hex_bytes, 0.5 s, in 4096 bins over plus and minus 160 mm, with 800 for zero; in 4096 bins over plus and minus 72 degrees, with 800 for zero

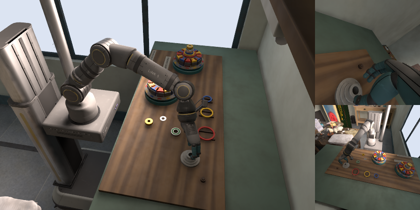R 121 691 488, 0 100 0, 19 0 -98, 40, tips 13 13 104, 20 65 105, 5 66 106. Base. Camera 765, 0 69 72, 100 0 0

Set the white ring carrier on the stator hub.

7F07FC9AC8008008009C27FF8448008017C08008007B17FF800800800
